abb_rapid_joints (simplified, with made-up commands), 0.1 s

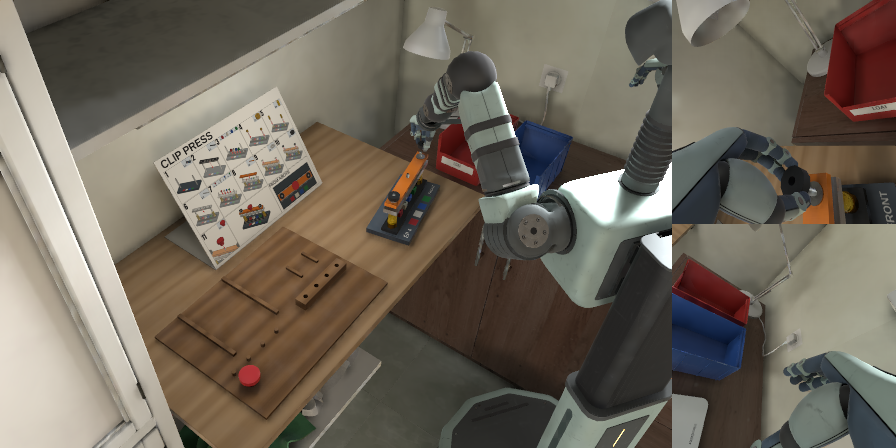R joints 171 67 44 117 79 -12 -45, 427 -350 317, 0 0 -100, 100 0 0, 81, tips 13 -10 103, 18 89 104, 3 90 105, -11 90 102. L joints 138 5 13 98 11 -3 -6, 597 155 158, 0 -1 -100, -100 8 0, 21, tips 12 -23 104, 20 -57 105, 4 -56 105, -9 -36 47. Torso joints 754. Base. Camera -574 757 1091, 70 -21 -69, -30 -96 0
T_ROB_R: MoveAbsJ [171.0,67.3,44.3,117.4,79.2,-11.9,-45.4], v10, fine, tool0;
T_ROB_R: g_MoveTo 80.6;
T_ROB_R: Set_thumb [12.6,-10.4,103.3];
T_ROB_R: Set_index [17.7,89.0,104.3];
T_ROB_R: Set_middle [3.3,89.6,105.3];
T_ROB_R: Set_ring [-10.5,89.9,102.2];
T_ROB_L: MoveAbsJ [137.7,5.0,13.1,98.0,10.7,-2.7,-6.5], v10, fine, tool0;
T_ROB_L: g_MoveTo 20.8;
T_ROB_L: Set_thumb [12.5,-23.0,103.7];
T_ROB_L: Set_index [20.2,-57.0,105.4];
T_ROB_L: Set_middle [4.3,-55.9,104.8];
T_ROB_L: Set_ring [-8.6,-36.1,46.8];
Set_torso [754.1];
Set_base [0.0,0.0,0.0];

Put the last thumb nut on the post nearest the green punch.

T_ROB_L: MoveAbsJ [137.7,5.1,13.0,98.0,10.7,-2.7,-6.6], v10, fine, tool0;
T_ROB_L: g_MoveTo 5.8;
T_ROB_L: Set_thumb [14.3,-42.2,97.0];
T_ROB_L: Set_index [18.5,-45.0,102.1];
T_ROB_L: Set_middle [4.4,-47.1,101.6];
T_ROB_L: Set_ring [-8.6,-36.2,46.7];
Set_base [0.0,0.2,0.0];
